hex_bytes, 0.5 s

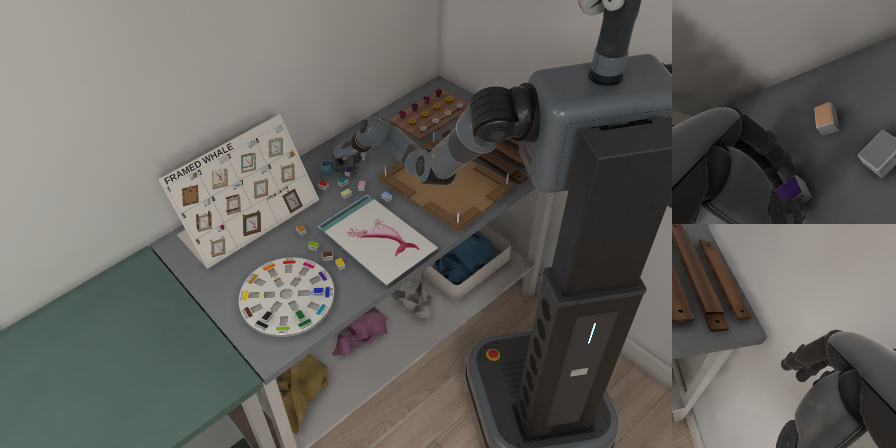R 626 1313 1423, -1 100 1, 28 -1 96, 96, tips 17 -13 122, 29 106 123, 6 107 125, -18 107 121. L -98 1431 1626, 0 100 0, 93 0 -35, 17, tips 17 -29 123, 25 -62 124, 6 -62 125, -13 -40 67. Base. Camera 2252, -7 72 69, 100 10 0

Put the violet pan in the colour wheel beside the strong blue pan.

80080080080080080000080080080080080080080080080080080080054A86068F8018008CEFFC80C7B27E57F483C7EF8008327EA7FF7FF7D3800800800
